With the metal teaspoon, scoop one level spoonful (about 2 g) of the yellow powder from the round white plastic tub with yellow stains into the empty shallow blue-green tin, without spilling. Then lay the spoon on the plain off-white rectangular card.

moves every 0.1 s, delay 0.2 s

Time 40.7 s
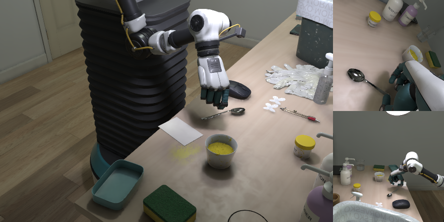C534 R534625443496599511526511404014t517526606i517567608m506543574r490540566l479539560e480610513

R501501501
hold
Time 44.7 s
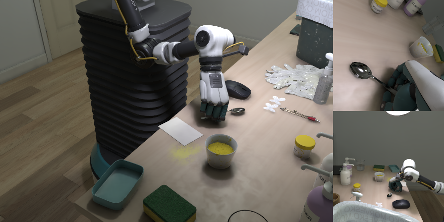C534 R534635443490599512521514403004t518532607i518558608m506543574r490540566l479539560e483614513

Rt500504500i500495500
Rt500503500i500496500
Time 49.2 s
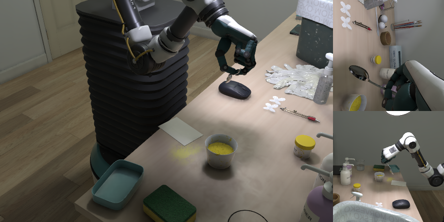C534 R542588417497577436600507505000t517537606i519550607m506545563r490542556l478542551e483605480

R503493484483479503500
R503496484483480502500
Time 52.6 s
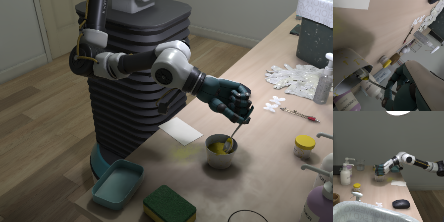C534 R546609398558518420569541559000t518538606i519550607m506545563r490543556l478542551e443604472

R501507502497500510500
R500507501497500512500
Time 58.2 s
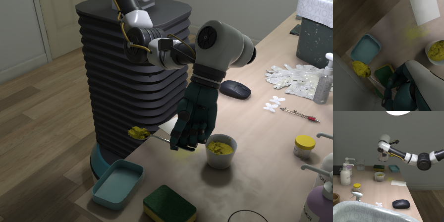C534 R500601366457540419507591541000t518538606i519550607m506545563r490543556l478542551e485583456

R486513491497508497500
R490510494495507495500
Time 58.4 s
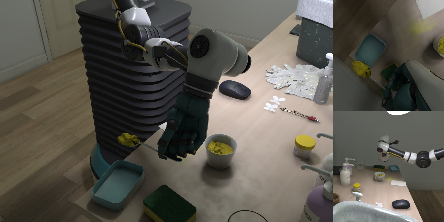C534 R495604362451540423510591540000t518538606i519550607m506545563r490543556l478542551e484581454

R494507498492504492500
R496502500489503490500
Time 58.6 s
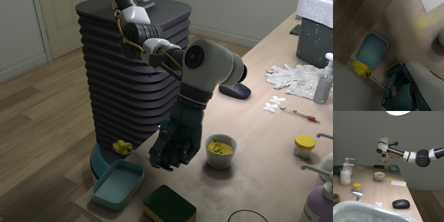C534 R493607360447539425515592537000t518538606i519550607m506545563r490543556l478542551e483581454

R498499501486502488500
R499497501485501487500
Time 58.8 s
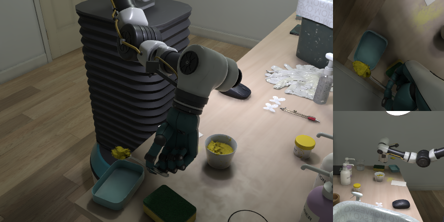C534 R492609360447538424521593531000t518538606i519550607m506545563r490543556l478542551e478584455

R499498502485501486500
R497497502484501486500
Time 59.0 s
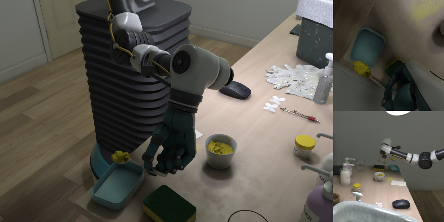C534 R491609360449534421530593521000t518538606i519550607m506545563r490543556l478542551e473589456

R496497503484501485500
R493496505484501484500
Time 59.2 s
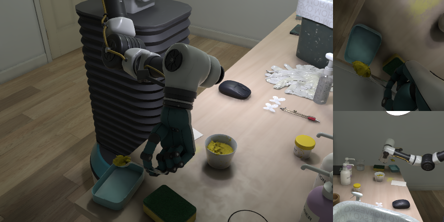C534 R491608360451532419536592514000t518538606i519550607m506545563r490543556l478542551e469591457

R491496507485502482500
R488496509485502481500
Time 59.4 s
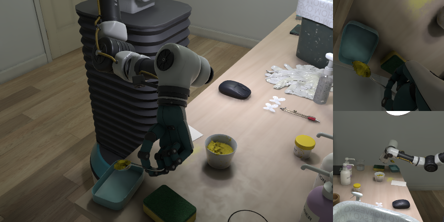C534 R491608360454526415549587501000t518538606i519550607m506545563r490543556l478542551e457595460

R487496509485501480500
R487496510485501480500
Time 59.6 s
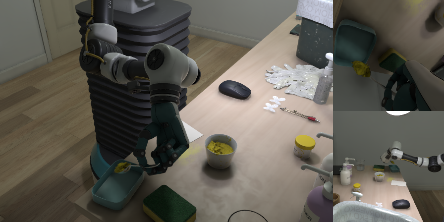C534 R489607361456523413560580491000t518538606i519550607m506545563r490543556l478542551e446596461

R487496510485501480500
R487496510485501479500
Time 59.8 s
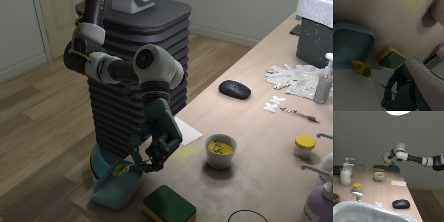C534 R486607363458520411570569483000t518538606i519550607m506545563r490543556l478542551e434594463

R487496510484502479500
R488496509485502479500
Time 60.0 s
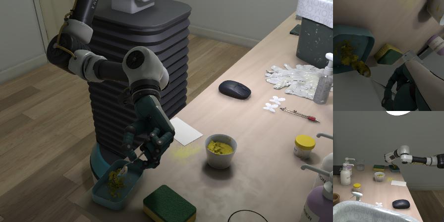C534 R483606365460516410579557475000t518538606i519550607m506545563r490543556l478542551e423590464

R488497509485501479500
R488497509485501480500
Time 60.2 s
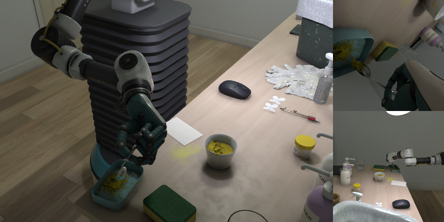C534 R481606367461512409586541469000t518538606i519550607m506545563r490543556l478542551e416587466

R489497509487501482500
R492496508488501484500
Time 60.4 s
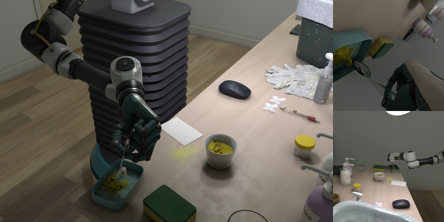C534 R479605368462509408589529466000t518538606i519550607m506545563r490543556l478542551e413584466

R494497506491501488500
R496498504494501492500
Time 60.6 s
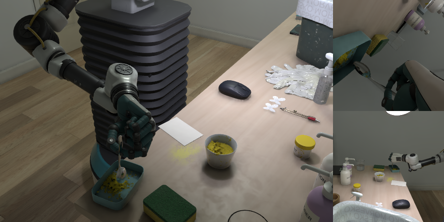C534 R477605369462505408592514463000t518538606i519550607m506545563r490543556l478542551e409581466

R498497502497500496500
hold
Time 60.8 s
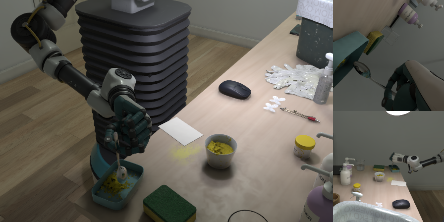C534 R475605371462502408592502462000t518538606i519550607m506545563r490543556l478542551e408581467

hold
hold
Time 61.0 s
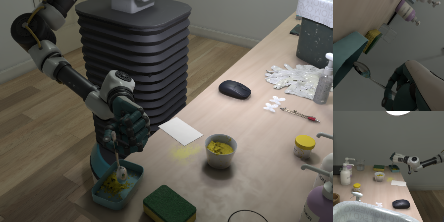C534 R475604371462501408592499462000t518538606i519550607m506545563r490543556l478542551e408581467

R500495501
R500490501500501500500
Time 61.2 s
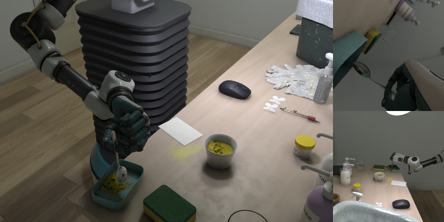C534 R475604371462501407593499462000t518538606i519550607m506545563r490543556l478542551e408581467

R501483502501502499500
R503479503503504498500
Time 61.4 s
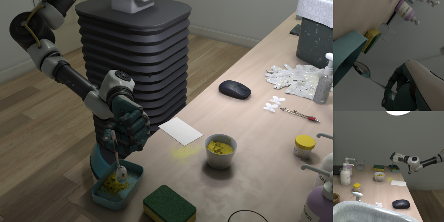C534 R475603371462501408592499462000t518538606i519550607m506545563r490543556l478542551e407579466

R507478507506508497500
R510481511511513496500
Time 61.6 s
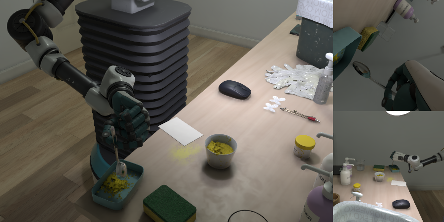C534 R475600371461502408592499461000t518538606i519550607m506545563r490543556l478542551e407578465

R515487517517516495500
R521494522522517495500
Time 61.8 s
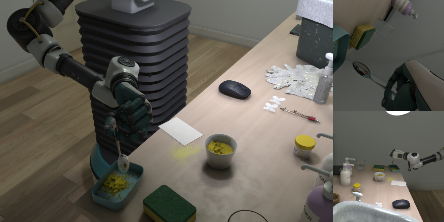C534 R476597372455508411589499455000t518538606i519550607m506545563r490543556l478542551e408577464

R525501527526515495500
R527506529528512495500
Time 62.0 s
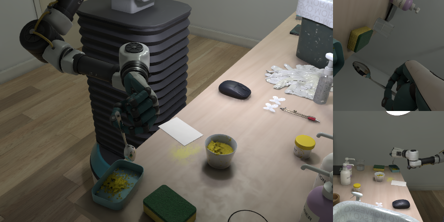C534 R480595377443525422581503442000t518538606i519550607m506545563r490543556l478542551e420592468

R526509530530507495500
R525510531531503495500
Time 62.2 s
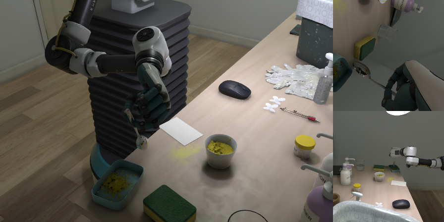C534 R485597384438542434576513437000t518538606i519550607m506545563r490543556l478542551e435600469

R523511531531498494500
R522512530531495493500
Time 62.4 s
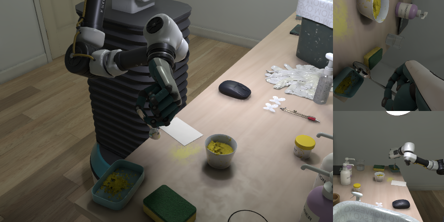C534 R490601390438557446575523439000t518538606i519550607m506545563r490543556l478542551e445602469

R520513528529491493500
R520513526528488492500
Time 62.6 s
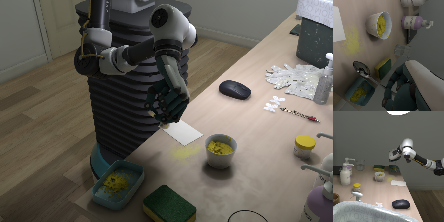C534 R495604396443571458579532448000t518538606i519550607m506545563r490543556l478542551e449601467

R518514525527485491500
R516515524526483490500
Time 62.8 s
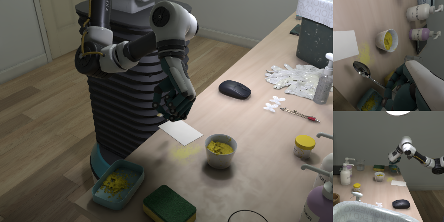C534 R499607401448578465583536458000t518538606i519550607m506545563r490543556l478542551e449600465

R515516522524480489500
R513516520522479488500
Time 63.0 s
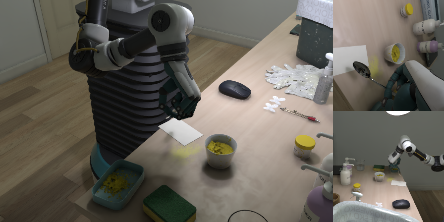C534 R504611407459588478590537479000t518538606i519550607m506545563r490543556l478542551e444594460

R511516516519479487500
R508517513517481487500
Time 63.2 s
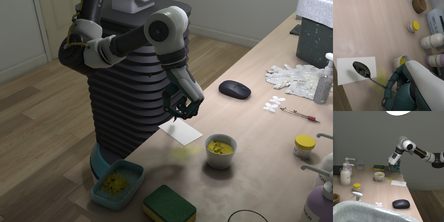C534 R507615412468594486595532499000t518538606i519550607m506545563r490543556l478542551e439590457

R506520509513484489500
R504522506509488491500
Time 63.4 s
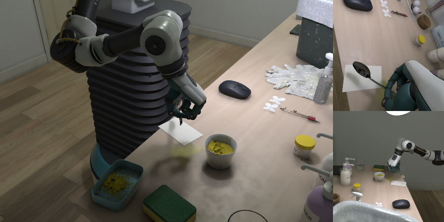C534 R510618415478597494596523516000t518538606i519550607m506545563r490543556l478542551e435587456

R502523503505492495500
R500521502503496497500
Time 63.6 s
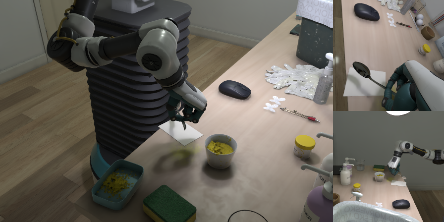C534 R511623416485599500595515526000t518538606i519550607m506545563r490543556l478542551e435587456

R499519502
R499515501
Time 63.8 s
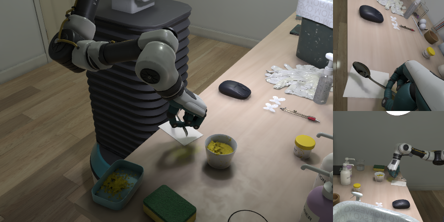C534 R511628417487599501595512530000t518538606i519550607m506545563r490543556l478542551e436589457

R499510501t500512492
R500505501
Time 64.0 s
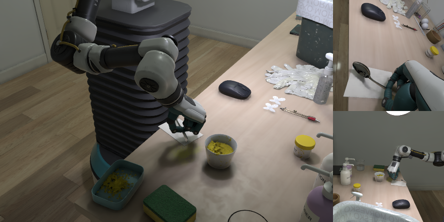C534 R511632417487599502595512530000t518538606i519550607m506545563r490543556l478542551e437591458

R500502501
R500500501
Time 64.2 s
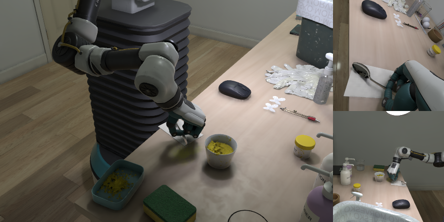C534 R511633417487599502595512530000t518538606i519550607m506545563r490543556l478542551e437591459

hold
hold
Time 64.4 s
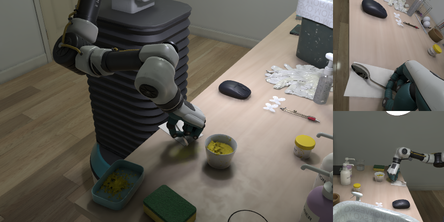C534 R511634417487599502595512530000t517538606i519550607m506545563r490543556l478542551e437592459

Rt501506496i501496498
Rt500500501i500499500
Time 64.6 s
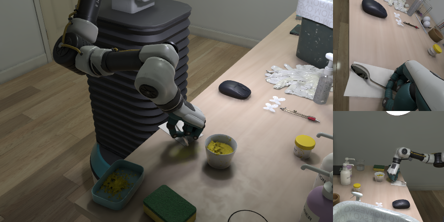C534 R511634417487599502595512530000t517538605i519550607m506545563r490543556l478542551e437592459

Rt500497500i499502500
Rt500496500i499504500
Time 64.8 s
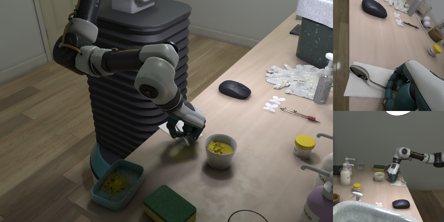C534 R511634417487599502595512530000t517538605i520551608m506545563r490543556l478542551e437592459

Rt500491500i498513500m500500502r500499502l500499501
Rt499481502i497522499m500497504r500498504l501497503
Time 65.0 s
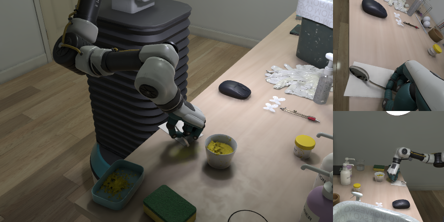C534 R511634417487599502595512530000t517535606i519553608m506545563r490543556l478542551e437592459

Rt499486500m500500506r500499503l500499504
Rt500493500m500500506r500499506l500499503
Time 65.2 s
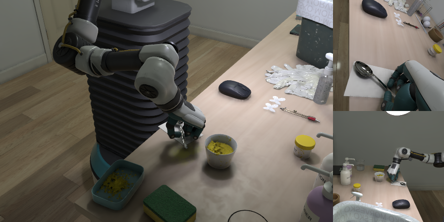C534 R511634417487599502595512530013t517526607i517565608m506544565r490542558l478541552e437592459

Rm500500506l500501504
Rm500499505r500499505l501499504
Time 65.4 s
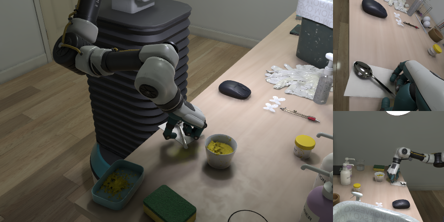C534 R511634417487599502595512530025t516519606i516574607m506544569r490541561l478540555e437592459

Ri500500501r500500502
Rm500500502r500500502l501499502
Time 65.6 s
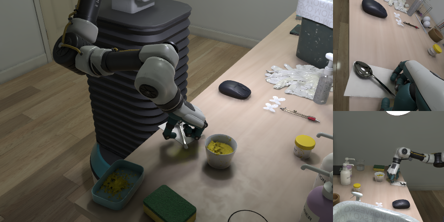C534 R511634417487599502595512530025t516520607i516575607m506544572r490540564l478540557e437592459

hold
Rl500500501
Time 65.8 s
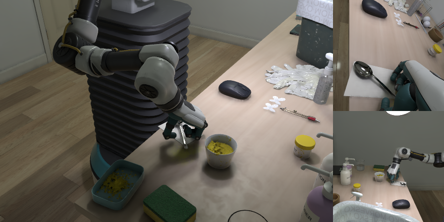C534 R511634417487599502595512530025t517519607i516575608m506543574r490540566l479539559e437592459

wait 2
R500497501
R500495501
R500491501
R500487501
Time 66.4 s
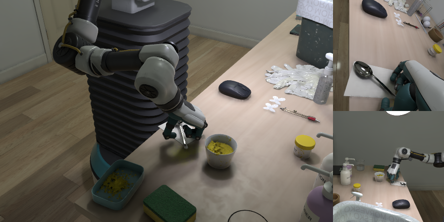C534 R511634417487599502595512530025t517519607i516575608m506544574r490540566l479539560e437591459

R500480501
R500474501
